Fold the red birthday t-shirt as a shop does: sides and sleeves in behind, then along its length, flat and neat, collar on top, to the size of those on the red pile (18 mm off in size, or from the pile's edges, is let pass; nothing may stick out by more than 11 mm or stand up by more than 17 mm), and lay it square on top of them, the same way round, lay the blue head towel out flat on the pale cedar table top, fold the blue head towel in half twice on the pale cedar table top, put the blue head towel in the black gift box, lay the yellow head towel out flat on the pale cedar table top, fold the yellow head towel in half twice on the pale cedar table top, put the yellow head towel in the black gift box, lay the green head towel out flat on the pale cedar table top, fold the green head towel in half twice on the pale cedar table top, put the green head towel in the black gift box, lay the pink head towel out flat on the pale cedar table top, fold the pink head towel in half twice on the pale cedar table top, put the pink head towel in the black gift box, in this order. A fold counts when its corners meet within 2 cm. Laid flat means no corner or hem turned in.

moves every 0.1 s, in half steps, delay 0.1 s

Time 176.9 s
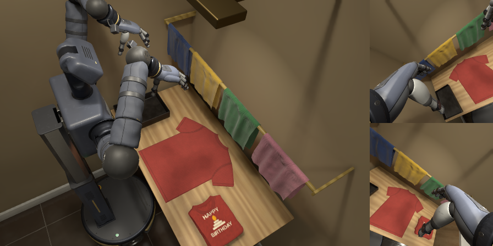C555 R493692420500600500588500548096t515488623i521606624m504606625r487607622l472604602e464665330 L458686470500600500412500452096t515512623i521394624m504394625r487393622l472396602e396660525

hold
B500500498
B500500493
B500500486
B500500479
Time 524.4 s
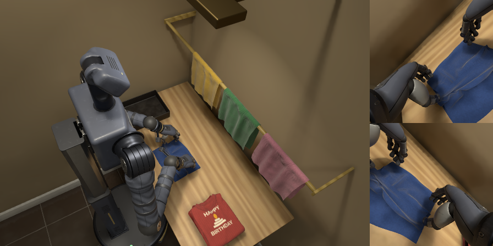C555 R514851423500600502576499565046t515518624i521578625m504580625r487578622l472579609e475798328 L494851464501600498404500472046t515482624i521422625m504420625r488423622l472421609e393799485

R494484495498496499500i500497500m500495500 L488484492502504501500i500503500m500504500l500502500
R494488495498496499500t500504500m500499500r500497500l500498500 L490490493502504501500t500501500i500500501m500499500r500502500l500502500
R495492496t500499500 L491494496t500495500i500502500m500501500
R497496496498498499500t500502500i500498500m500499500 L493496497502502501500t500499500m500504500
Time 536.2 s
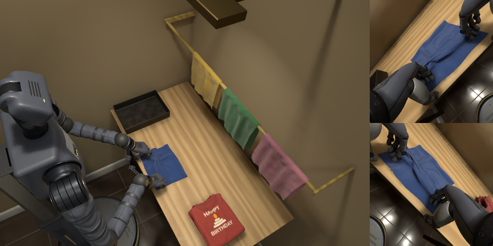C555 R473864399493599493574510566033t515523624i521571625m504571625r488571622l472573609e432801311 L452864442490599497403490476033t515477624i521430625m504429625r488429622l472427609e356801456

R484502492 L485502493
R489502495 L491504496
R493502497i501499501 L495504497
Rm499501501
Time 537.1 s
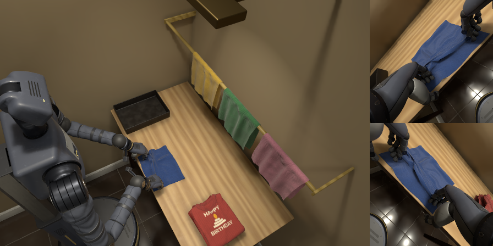C555 R470863397493599493574510566033t515523624i521570626m504571626r488571622l472573609e429801309 L449864441490600497403490476033t515477624i521429626m504430626r488429622l472427609e353801455

R498504499504500497500m501499499 L496504498502500496500
R497504496505500494500t500502500i500498500m500499500r500494500l500494500 L495504497503500493500i500501500
R497504496509500491500t500507499i500496499m500498499r500493500l500493500 L493504497503500488500m500500499
R497504496510500487500t500501500i500498500m499500500r500495500l500495500 L491504496503500484500t500499500m501501499r500501500l500501500
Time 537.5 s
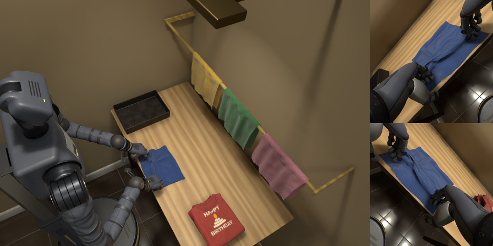C555 R470864397497600497574504567029t515525624i521569625m504570625r488567622l472569609e427800307 L449864440496600499403496476032t515477624i521430626m503430626r488429622l472427609e350801454

R497504496513500486500t500506499i500495499m500498500r500497500l501497500 L490504498505500480500
R495502497515500483500t500501500i500499500m500500501r500499500l500499500 L490504498506500478500
R495504497515500483500t501507499i500497499m500498500r500499500l500499500 L493504497506500478500
R496504498517500483500t500497501i500502500m500499500r500504500l500504500 L495504497506500478500
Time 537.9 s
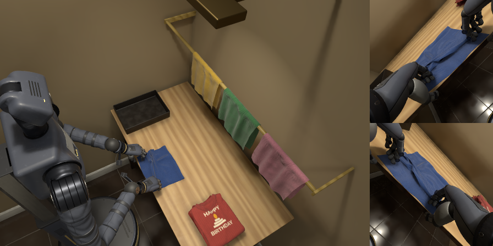C555 R469864397507600506574491567024t515528624i521566625m504569625r488564622l472566609e422800304 L447865440509600502403509476031t515476624i521430626m504430625r488430622l472427609e344801452

R499504497517500483500 L496506498507500477500
R496506498515500483500i500503501 L495508497507500477500
R496504498516500481500 L495508497506500478500
R495502497516500481500t499500500i500500501 L494508499506500478500
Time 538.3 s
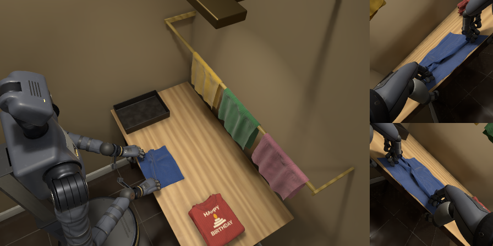C555 R469865397519597518572474565027t515526624i521568625m504568625r488568622l472570609e412800303 L447866439525596507406526477031t515476624i521430626m504430625r488430622l472427609e337801444

R495504496515500483500t500501500i500499500 L496506500507500477500
R496504498513500486500t500504499i500498499r500494500l500494500 L495504497505500480500t500499500i500502499m500499500r500506500l500506500
R496502498509500491500t501509498i500496498m500498499r500497500l500497500 L495502497503500488500t500494499i500505499m500501500l500507500
Rt500501500i500499500m500501500r500497500l500497500 L496500498t500496500i500505500m500504500r500504500l500504500
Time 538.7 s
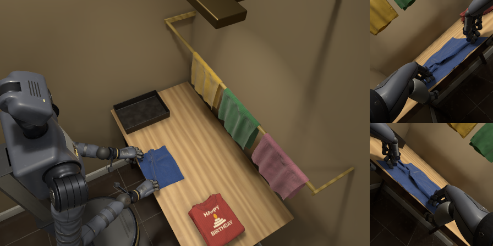C555 R469866397530591527568459561024t515528624i521566625m504567625r488565622l472567609e398800307 L446867439539591510411541478030t515476624i521432625m504430625r488433622l472430610e333801430

R498500499t500503500i500498500m500499500 L498500499t500497500
R497498501t500499501i500500501m500498501r500497500l500497500 L495498496t500498501i500504501m500504501r500503500l501502500
R494496499t500502501i500497501m500496501 L494498495t500497501i500504500m500504501
Rt500503500i500497500m500495500r500496500l500497500 L494498495t500496500i500505499m500505500r500504500l500504500
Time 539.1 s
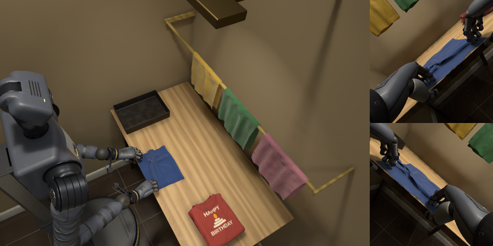C555 R468865396531591528567458561019t515531624i521564625m504565626r488562622l472564609e394799309 L446866438540591511412542478020t515471625i521436626m504435626r488437622l473435610e332800426

R495498497t500503500i500495500m500495500 L495498496i500503499m500503499r500503500l500504500
R496498498t500505499i500497499m500498499l500498500 L497498496t500495499i500505499r500506500l500506500
Rt500502500i500497500m500497500 L498498499t500497500i500502500m500504500r500502500l500502500
R497498501t500504499i500498499m500498499 L498498499t500496499m500501500r500503500l500503500
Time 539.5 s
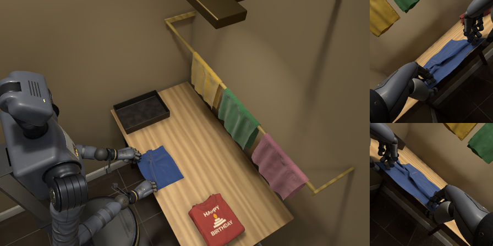C555 R467865396531591528567458561010t515535624i521560625m504561625r488560622l472562609e393799308 L445866438540591511412542478012t515467624i521441625m504438625r488442622l472440610e331800426

Rt500499500i500499500m500498500 Lt500491497i499504499m500503499r500502500l500502500
Rt500504499i500498500 Lt500499500i500501500m500501500
Rt500498501i500500501 Lt500495499i500503499m500502500r500502500l500502500
Rt500504499i500499499 Lt501491497i500505498m500503499
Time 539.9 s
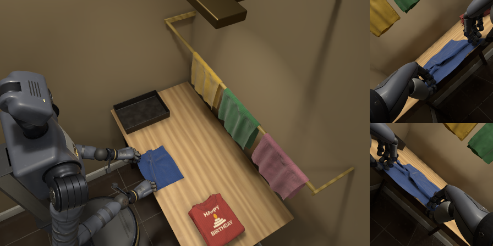C555 R467865396531591528567458561006t515537623i521558625m504559625r488560622l472561609e393799308 L445866438540591511412541478005t515462623i521443625m505440625r488444622l472442610e331800426

Rt500497501i500501500 Lt501488496i499506498m500504499r500502500l500502500
Lt501493498i500504499
Lt500499500i500501500m500502500
Lt500501501r500502500l500501500
Rt500499500i500501500m500501500l500501500 L500500500t500502501i500501500m500501500r500501500
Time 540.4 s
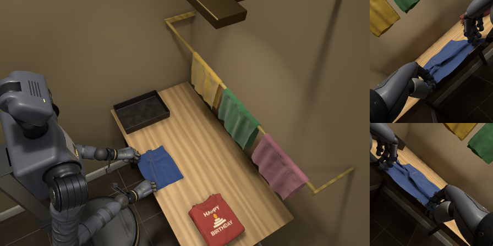C555 R467865396531591528567458561009t515535624i521559625m504559625r488560622l472562609e393799308 L445865438540591511412542478000t515457622i521445624m504443625r488447622l472444610e331800426

R500498500 L500498500t500504501i500499500m500499500r500498500l500498500
R500494500t500497500i500503500m500503500r500502500l500503500 L500496500t500509502i500495501m500496500r500493500l500494500
R500494500i500502500 L500494500t500510502i500493501m500495501r500491500l500492500
R503496499t500495500i500504500m500504500r500505500l500504500 L502494501t500511502i500492501m500494501r500491500l500491500
R504498500 L504496502499500497500
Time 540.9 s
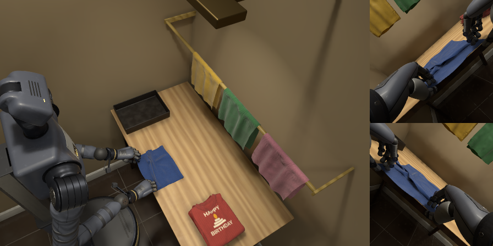C555 R467864396531591528567458561014t515532624i521561625m504562625r488562622l472564609e394799307 L445865438540591511412541478011t515466624i521440625m504439625r488440622l472438610e330800427

R506500501501502498500t500495500i500505500m500505500r500505500l500505500 L506500505t500506500i500495500m500495500r500495500l500494500
R508504502 L506502505t500504500i500496500r500496500
R508506502t500495500i500506500m500506500r500505500l500505500 L508500506t500504500i500496500m500496500r500496500l500496500
R510504502i500504500m500504500 L506502505t500504500i500496500m500496500r500496500l500496500
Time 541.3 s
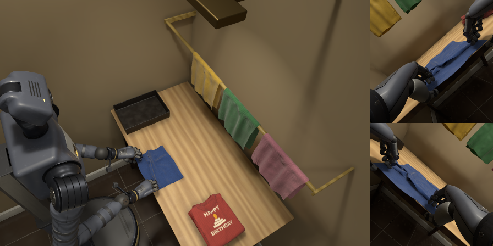C555 R469864396532591528568458560026t515526624i521567625m504568625r488568622l472570609e394799309 L446865439541591510412542478025t515473625i521433625m504433626r488433622l472431610e331800427

R506506501t500497500l500503500 L506504505i500497500r500497500
R503508499 L504506502i500498500
R500510500 L500508500t500501500
R500508500 L498508499t500501500
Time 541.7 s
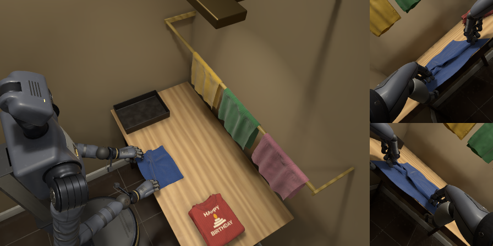C555 R470866396532591528568458560031t515524624i521570625m504570625r488570622l472573609e394800310 L447866439541591510412542478031t515476624i521430625m504430626r488430622l472428610e332801427

R500506500 L498506499
hold
hold
hold
hold
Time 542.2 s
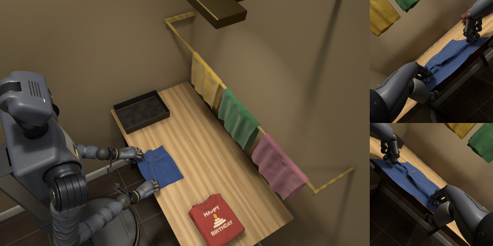C555 R470867396532591528568458560031t515524624i521570625m504570625r488570622l472573609e393800311 L447867439541591510412542478031t515477624i521430625m504430626r488430622l472428610e333801426

R500502500 L500502500
R500504500 L500504500
R500506500 L502504501
L500506500
R500504500m500500501 Lm499499500
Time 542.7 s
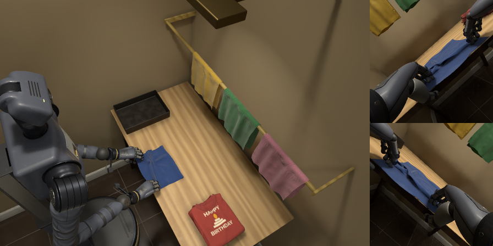C555 R470867396532590528567457560031t515524624i521570625m504570625r488570622l472573609e393800312 L447867439541590510412543478031t515477624i521430625m504430625r488430622l472428610e333801425

L500504500
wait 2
R500506500
hold
Rm500500501
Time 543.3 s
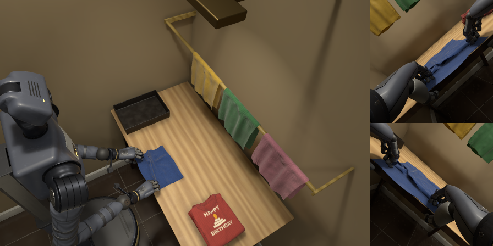C555 R469867396532590528567457560032t515524624i521570625m504570625r488570622l472573609e392800312 L447867439541590510412543478032t515477624i521430625m504429625r488430622l472428610e333801425

Lm500500501
Rt500502500r500496500l501495500 Lt500498500i500501500r500504500l500504500
R500504500t501507499i500497500m500499500r500495500 L500502500t501493499i500504499m500501500r500505500l500505500
R498504499t500501500i500499500r500497500l500497500 L498502499t500499500i500501500r500503500l501503500
R496504500t500504499i500498500m500498500r500497500l500497500 L498502499t500495499i500503500m500502500r500503500l501503500
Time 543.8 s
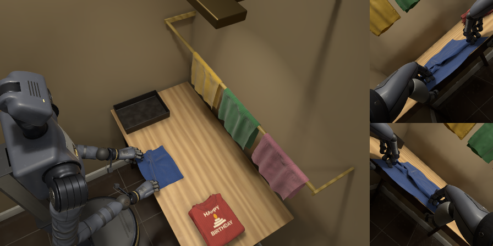C555 R469867396532590528567457560027t515527624i521569625m504571625r488566622l473569609e392800312 L447867439541590510412543478027t515473624i521432625m504429625r488434622l472432610e333801425

Rt499499500r500500499l500499500 L496500498t499500500i500501500r499500500l500500499
R495502497t500501500i500496500m500495500 L495500497t500499500i500503500m500505500
R495502497t500502501i500495500r500499500l500499500 Lt500499500m500501500r500502500l500502500
R495502497m500495500 L497500496t500500501i500501500m500502499r500501500l500501500
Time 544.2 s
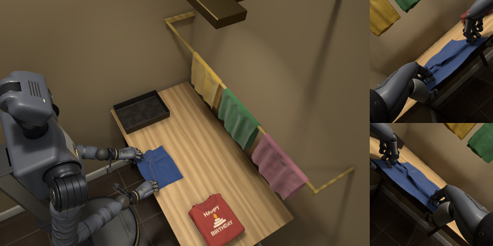C555 R469867396532590528567457560026t515528624i521567625m504569626r488566621l473567609e392800312 L446867439541590510412543478025t515472624i521433625m503431626r487434622l472432609e332801425

R495504497t500503500i500496500m500494500r500497500l500498500 L497500496t500497501i500504500m501506500r500503500l500502500
R495504497t500501500i500498500m500499500r500496500l500496500 Lt500497500l500501500
R493504497t500506499i500496499m500497499r500495500l500495500 L496500498t500496500i500505500m500505500r500503500l500503500
R493504497t500501500i500498500r500497500 Lt500497499i500501500m500502499r500504500l500505500
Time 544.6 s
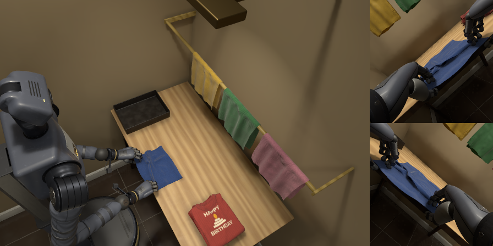C555 R468866396532590528567457560019t515531624i521564626m504567626r488561622l472563609e391799312 L445866438541590510412543478018t515469625i521437626m504434626r487438622l472435609e332800424

Rt500506498i500495499m500496499r500498500 L496502498t501491498i500504499m500503499r500504500
Rt501511497i500492498m500495499r500498500l500498500 Lt501485495i500508497m500505498l500503500
Rt501515495i500489497m501494498 Lt501484495i499509497m500506498
R498504499 Lr500501500
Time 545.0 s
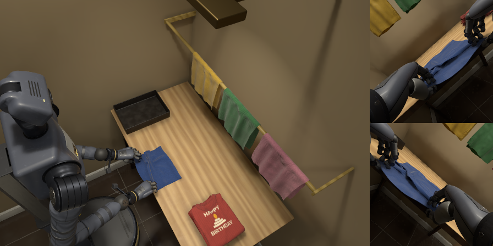C555 R467866396532590529567457560004t516542621i521560625m504562624r488558622l472560609e390799312 L445866438541590510412543478001t516456621i521442624m504438624r487441622l472440609e331800424

Rm500496499r500498500l500499500 Lt500498499i500504499m500501500l500501500
Rt500503499l500499500 L500502500t500502501i500502500r500501500
Rt500502500l500498500 Lt500501500r500501500l500501500
Rt500500501i499495499r500499500 Lt500501501
Rt500498501i499496499m500500501 Lt500502501r500501500l500501500
R499506497t500504499i499493498m500498500r500499500l500499500 Lt500497499i500504499m500502500
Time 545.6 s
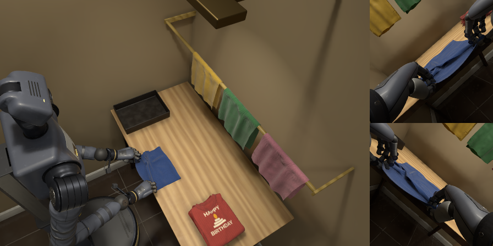C555 R467866396532590529567457560001t516544621i521558625m504560624r488556622l472558609e390799311 L445866438541590510412543478001t516457622i521442625m504439624r487443622l472441609e331800424

R497506496t501507497i500491497m500497499r500498500l500499500 L498502499t501494498i500506499r500501500
Lt501492497i500506498m500503499l501501500
R495506496m500496499l500499500 L496502498i500507498r500501500
R495504496 Lt501493497m500503499r500502500l500501500
L498502499l500501500
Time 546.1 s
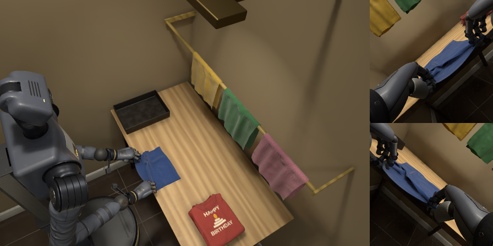C555 R467866396532590529567457560000t516545621i521558625m504559624r488554622l472557609e390799311 L444866437541590510412543478000t516455621i521442625m504441624r487444622l473442609e330800423

L498500499
R498502499 Lt501493497
L500500500
Lt500498500i499504499m500500501
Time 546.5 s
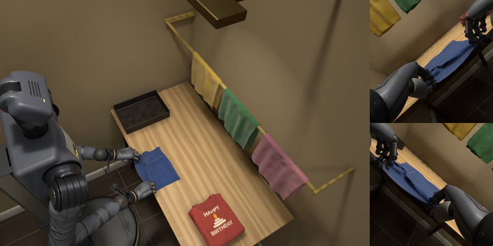C555 R466866396532590528567457560000t516544621i521557625m504558624r488554622l472556609e390799311 L444866437541591510412542478000t516455621i521443625m504442624r487445622l472443609e330800424

Lt500501501i499502499
Li500503499l500501500
Lr500501500
Lt500499500
Ll500501500
R503496499 L504494502
R504488500500500500500 L505486503
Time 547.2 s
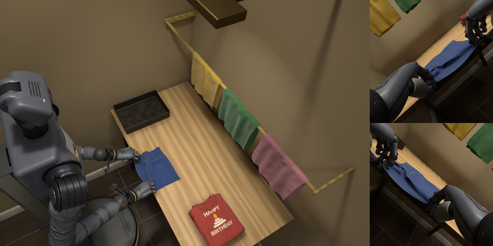C555 R466865395532591528568458560000t516545621i522557625m504557624r488554622l472556609e390799310 L444865437541591510412542478000t516457623i521443625m504442625r487446622l472445609e330800424

R507476503l501499500 L509474504499500497500i499503499
R508464506503498499500t500507498 L509464504r500501500
R512454508r500499500 L511454505501500498500m500501499
R514448509504500497500 L516446508502500496500t500498499
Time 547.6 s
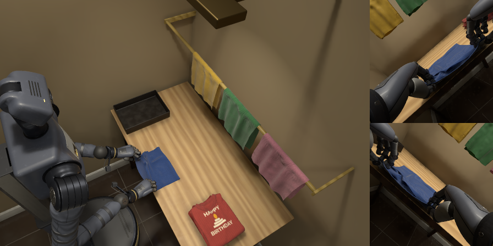C555 R468860396532590529567457560000t516545621i522557625m504557624r488554622l473556609e393798307 L446859438542590510413543478000t515457623i521444625m504442625r487447622l472445609e329800428

R517444510504500495500t501507497i499491497m500498500 L520444509502500492500
R519444511505500494500 L519442511502500490500
R522442510506500492500l500499500 L519444511502500490500
R522444510509500491500t501508497i499491497r500499500 L521444512502500490500
